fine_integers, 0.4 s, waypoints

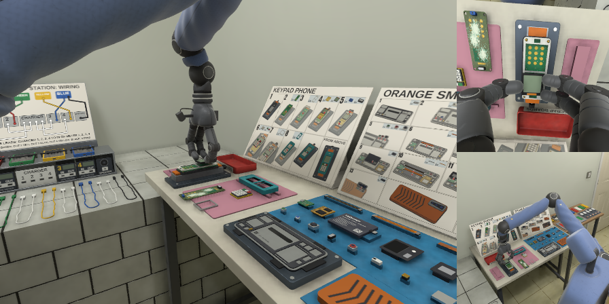R 710 33 56, -4 -1 -100, 17 99 -1, 30, tips 0 -28 159, 15 25 160, -15 25 160. Base. Camera 210 -685 303, 62 74 -25, 76 -65 -3
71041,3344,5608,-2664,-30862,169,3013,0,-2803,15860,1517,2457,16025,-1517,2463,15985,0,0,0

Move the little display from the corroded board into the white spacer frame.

71025,3385,5211,-2664,-30894,133,1527,0,-2542,15763,1517,2181,15937,-1517,2335,15919,2,4,5
